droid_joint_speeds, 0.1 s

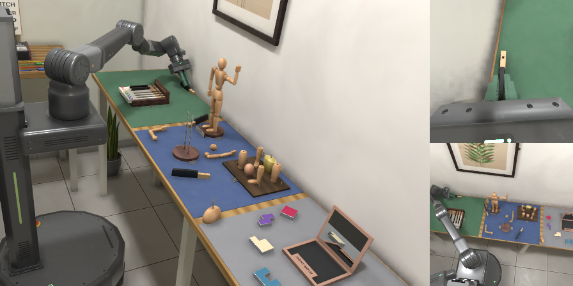R joints -41 91 15 -37 91 -51, 724 338 36, 21 -61 -76, -97 -18 -13, 10. Torso joints 521. Base. Camera -211 -1418 799, 48 73 -48, 86 -49 13

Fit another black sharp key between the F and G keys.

[0.00, 0.01, -0.01, 0.00, 0.01, 0.00, 1.00, 0.000, 0.000, 0.000, 0.00]
